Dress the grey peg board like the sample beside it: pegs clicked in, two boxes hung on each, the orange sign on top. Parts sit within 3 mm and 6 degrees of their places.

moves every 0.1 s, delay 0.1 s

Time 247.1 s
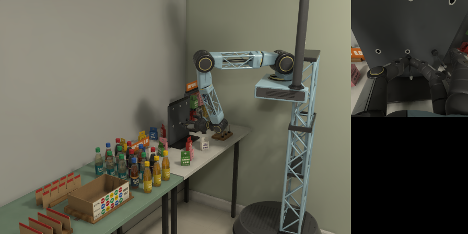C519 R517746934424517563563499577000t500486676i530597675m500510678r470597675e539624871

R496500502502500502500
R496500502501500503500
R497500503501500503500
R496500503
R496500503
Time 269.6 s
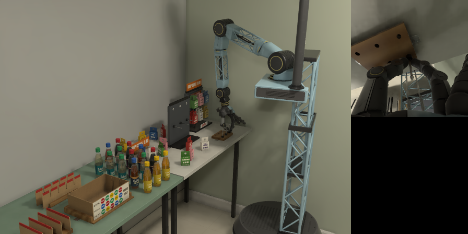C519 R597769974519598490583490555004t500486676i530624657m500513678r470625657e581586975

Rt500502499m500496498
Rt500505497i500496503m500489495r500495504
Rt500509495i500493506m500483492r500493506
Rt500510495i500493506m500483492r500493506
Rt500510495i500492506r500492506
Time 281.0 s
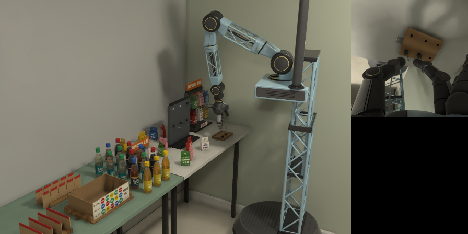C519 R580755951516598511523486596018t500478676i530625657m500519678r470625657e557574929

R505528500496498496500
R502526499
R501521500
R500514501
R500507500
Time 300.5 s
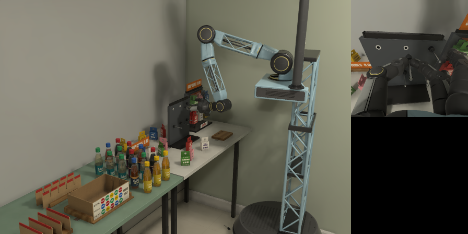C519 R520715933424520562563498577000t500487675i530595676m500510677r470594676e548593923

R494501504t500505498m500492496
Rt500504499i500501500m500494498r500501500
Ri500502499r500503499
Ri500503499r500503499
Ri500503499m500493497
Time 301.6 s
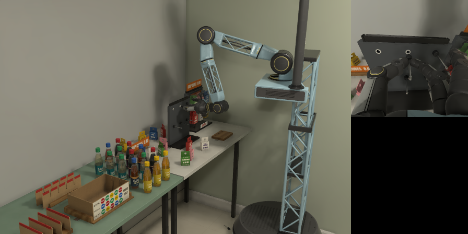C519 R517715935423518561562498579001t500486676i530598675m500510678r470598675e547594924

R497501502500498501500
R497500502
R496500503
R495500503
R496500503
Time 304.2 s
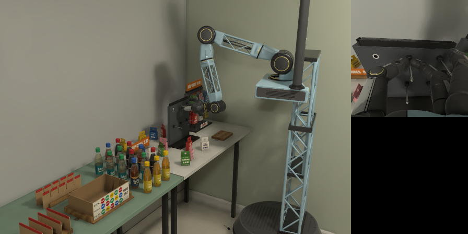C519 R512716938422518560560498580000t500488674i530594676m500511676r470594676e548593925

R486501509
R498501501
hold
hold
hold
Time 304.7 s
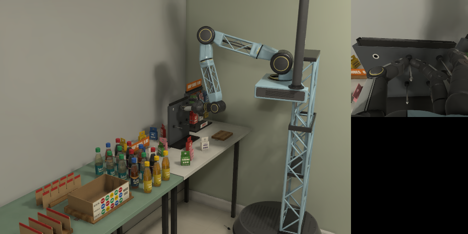C519 R512716938422517560560498580000t500487675i530594676m500511677r470594676e548593925

hold
hold
R499499500
R501499498500501500500
R501499498
R500499499
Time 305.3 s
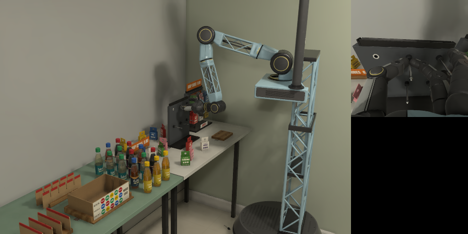C519 R512715938422517560561498579000t500487675i530594676m500510677r470594676e548593925

R496499502
R492499505
R491499505
hold
R494499503
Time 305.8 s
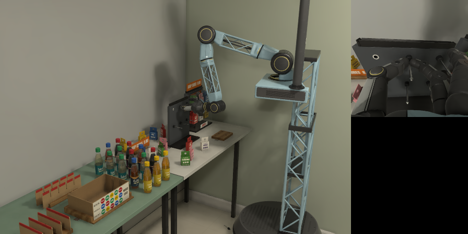C519 R512715938422518560561498579000t500487675i530594676m500511677r470594676e548593925

R497499502
R497499501
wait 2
Rt500505498m500492497
R497499501t500499500m500499500
Rm500501500
R499499501t500499500
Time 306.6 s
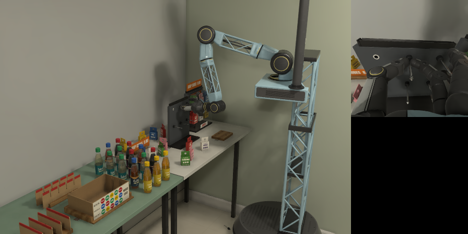C519 R512715938422517560561498579002t500487675i530594676m500512677r470594676e548593925

R504497499t500499500m500501500
R510495495t500498500i500502499m500501500r500502499
R519493489500500499500t500494500i500504498m500505500r500504498
R525493485499500497500t500494501i500515492r500516492
R524495488496499494500t500495501i500517491m500505501r500520489
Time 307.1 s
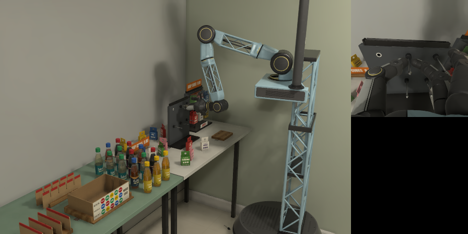C519 R517713935422518560561498579009t500483675i530597675m500515677r470597675e548592925

R520498492493498490500t500497501i500520487r500516490
R517500497491497487500i500516489r500514490
R516501499490497485500t500498500i500511491r500510492
R515502499489497484500i500506495m500501500r500508494
R514503498489497484500i500502498e527457511
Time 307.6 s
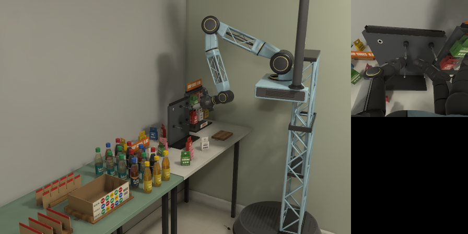C519 R528713931427545551556497582017t500479676i530621660m500519678r470623659e558574930

R514503499489496484500i500505496e529458510
R513503499489496484500
R513503500489497484500i500503497
R513503500490497484500
R513503499490496483500
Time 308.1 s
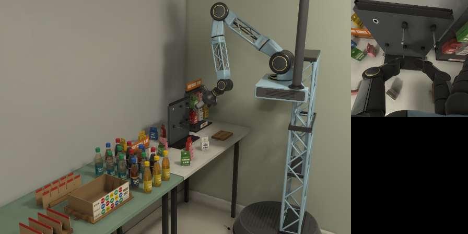C519 R535716930441572536551498586018t500478676i530625657m500519678r470624657e572555934

R513503499490496483500
R513502499490497483500
R513503500491497483500
R512504499491497482500
R512504499491497482500
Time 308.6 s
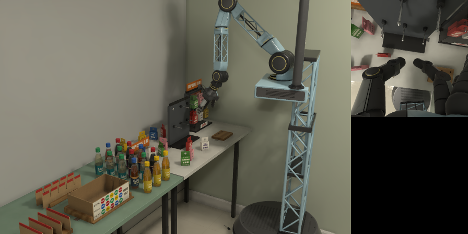C519 R543719929464591520545498589018t500478676i530625657m500519678r470624657e583542932

R512504499492497483500
R511504500492497483500
R509504499492497485500
R507503499493497487500
R508503501495498489500
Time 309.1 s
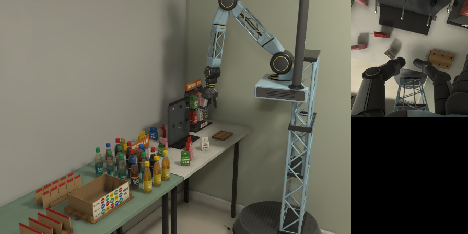C519 R550721928490599504540500592018t500478676i530625657m500519678r470624657e579539916

R506502501497498491500
R504501500498499494500
hold
hold
hold
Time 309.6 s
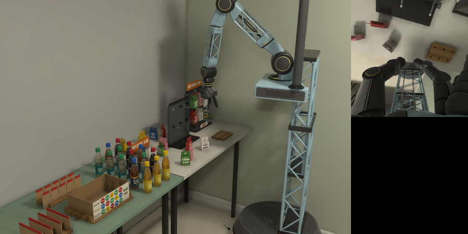C519 R552721928499600500538501592018t500478676i530625657m500519678r470624657e575541908

hold
Rt500497502m500504502
Rt500481506m500520505
Rt500459507m500545506
Rt500441501m500558500
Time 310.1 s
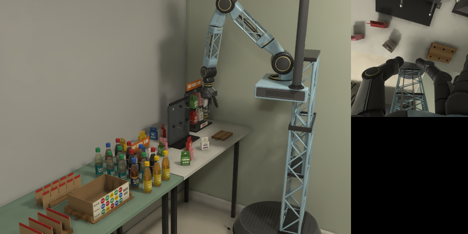C519 R552721928499600500538500592054t500462681i530625657m500539684r470624657e575541907

Rt500448496m500551495
Rt500465493m500530493
Rt500481494
Rt500490496
hold
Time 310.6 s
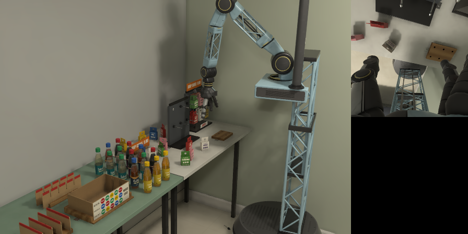C519 R552721928499600500538500592153t500410677i530625657m500590678r470624657e575541907

Rt500498499m500501500 B499500497
B498500488
B497500474
B495500460
R500500502 B493500448
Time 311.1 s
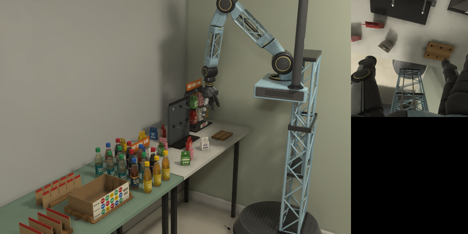C519 R555721934499600500543500590153t500407676i530625657m500591678r470624657e577541910

R501500502 B491500439
B491501433
B490501430
B490501430
B491501433
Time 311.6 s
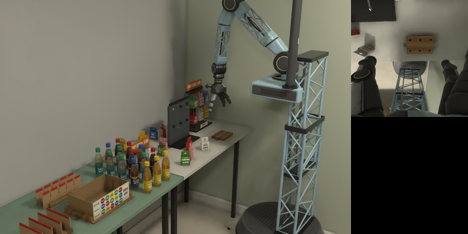C519 R577722962499600500565500576153t500407676i530625657m500591678r470624657e593541935

B492501438
B492500447
B494500458
B496500470
R499500499 B498500483
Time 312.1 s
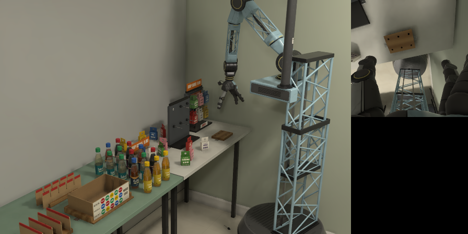C519 R596721977499600500577501563153t500407676i530625657m500591678r470624657e607541948

R498500499 B496500494
B490500500
B479500501
B467500502
B456500502
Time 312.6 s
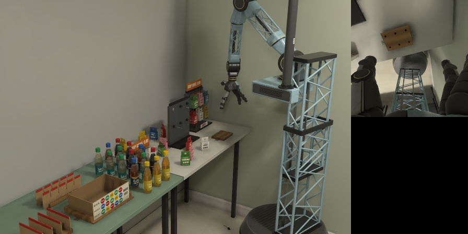C519 R601722971499600500578500562153t500407676i530625657m500591678r470624657e612541941

B448500502
B441500501
B436500501
B433500502
B432500502
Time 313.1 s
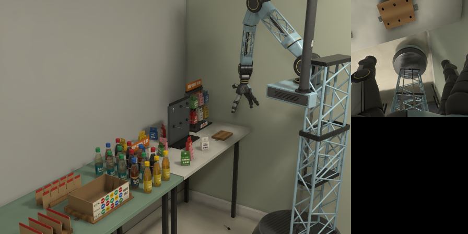C519 R621721946499600500578500563153t500407676i530625657m500591678r470624657e631541916

B434500502
B437500501
B442500501
B450500501
B459500501
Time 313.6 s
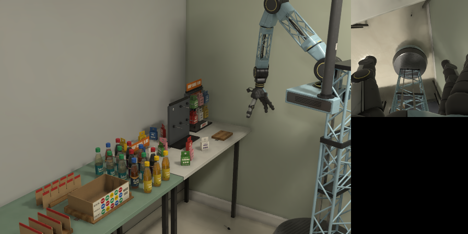C519 R639721922499600501578500563153t500407676i530625657m500591678r470624657e648541895

B469500501
B480500501
hold
hold
hold
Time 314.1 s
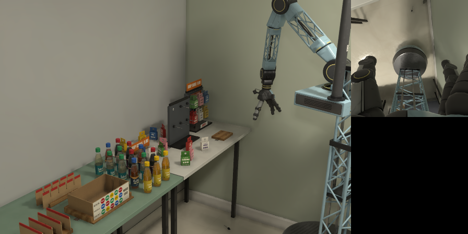C519 R646721913499600501577500563153t500407676i530625657m500591678r470624657e657541883

hold
hold
hold
hold
R500501500
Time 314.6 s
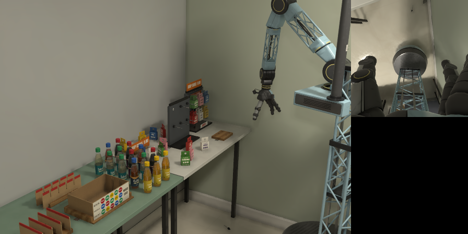C519 R646721913499600500577500563153t500407676i530625657m500591678r470624657e657541884

R500503500e500503500
R500507500e500507500
R500510500e500511499
R500514500e500514499
R500517500e501518499
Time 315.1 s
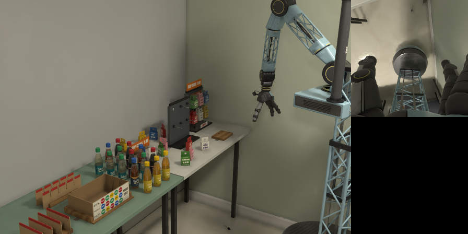C519 R646725913499600500577500563153t500407676i530625657m500591678r470624657e657544884

R500521500e501521500
R501524500e500523502
R501527500e499526505
R500525500e499524503
R500523500e500522502
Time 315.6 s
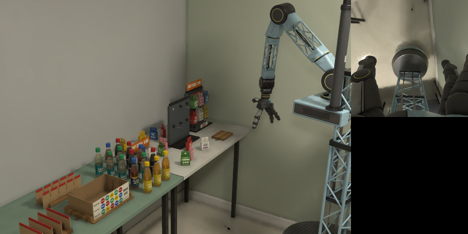C519 R646739913499600500577500563153t500407676i530625657m500591678r470624657e656558885

R500521500e500521501
R500519500e501519499
R500519501e501520499
R500520500e500521500
R500520500e500520500
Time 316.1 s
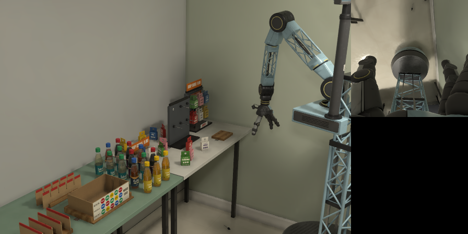C519 R646750913499600500577500563153t500407676i530625657m500591678r470624657e656569885

R500520500e500520499
R500521500e500521500
R500521500e500521500
R500521500e500521501
R500519500e501519499
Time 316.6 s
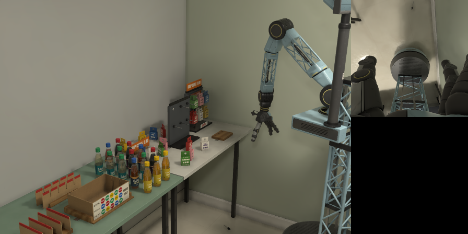C519 R646761913499600500577500563153t500407676i530625657m500591678r470624657e656580885

R500520500e500521500
R500521500e500521500
R500521500e500521500
R501521500e500521500
R501520500e500521500
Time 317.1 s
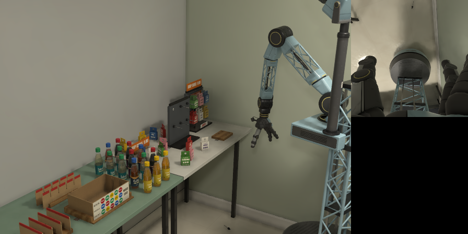C519 R646772913499600500577500563153t500407676i530625657m500591678r470624657e656591885

R500520500e500520500
R500519500e500519499
R500520500e500520500
R500520500e501520500
R500520500e501520499
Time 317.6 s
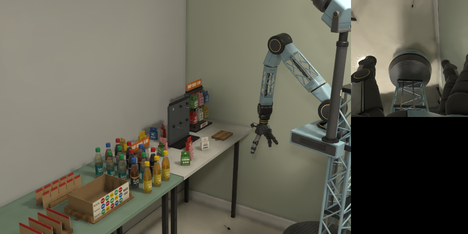C519 R646783913499600500577500563153t500407676i530625657m500591678r470624657e656602885

R500521500e500522500
R500521500e500522500
R500522500e500522500
R500521500e500521499
R500521500e500521500
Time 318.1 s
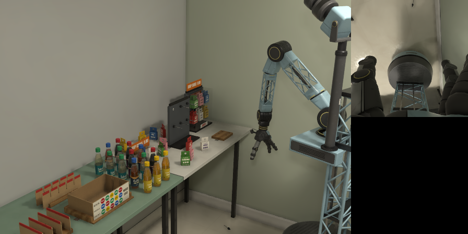C519 R646795913499600500577500563153t500407676i530625657m500591678r470624657e656614885

R500521500e500521500
R500522500e500522501
R500521500e500521500
R500518500e501519498
R501514500e501516494
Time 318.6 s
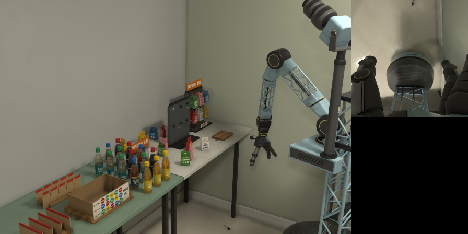C519 R646806913499600500577500563153t500407676i530625657m500591678r470624657e657625885

R501511500e501512495
R500507500e500508498
hold
hold
hold
R500503500
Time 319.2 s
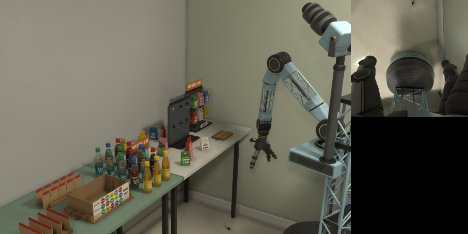C519 R646808913499600500577500563153t500407676i530625657m500591678r470624657e657628883

R500505500e500505501
R500509500e500509500
R500512500e501512499
R500515500e500515499
R500519500e500519500
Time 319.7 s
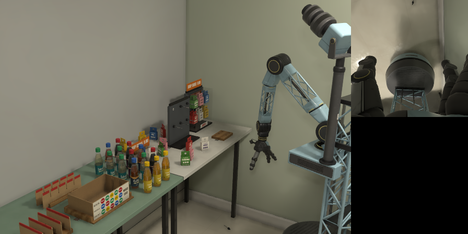C519 R646813913499600500577500563153t500407676i530625657m500591678r470624657e657633884

R500522499e500522502
R500525500e500524504
R500526500e499525505
R500524500e500523503
R500520500e501520500
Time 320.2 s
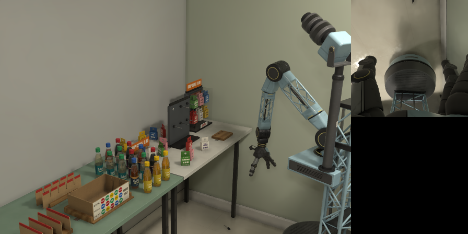C519 R646826913499600500577500563153t500407676i530625657m500591678r470624657e656646885

R501519500e501520499
R500520500e500521499
R500521500e500521500
R500522501e500522501
R500523500e500522501
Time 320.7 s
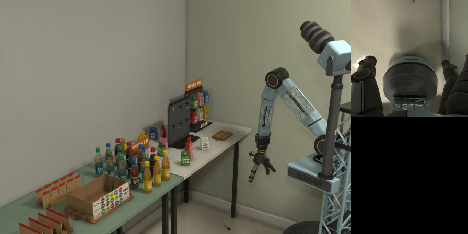C519 R646837913499600500577500563153t500407676i530625657m500591678r470624657e656657885

R500521500e500521499
R500521500e500521500
R500521500e500521500
R500521500e500521499
R500521500e500521500
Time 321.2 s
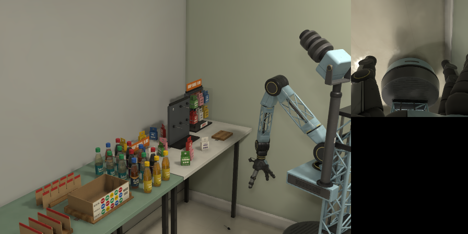C519 R646848913499600500577500563153t500407676i530625657m500591678r470624657e656668885

R500521500e500521501
R500520500e500520500
R500519500e501520499
R500521500e500521500
R500521500e500521500
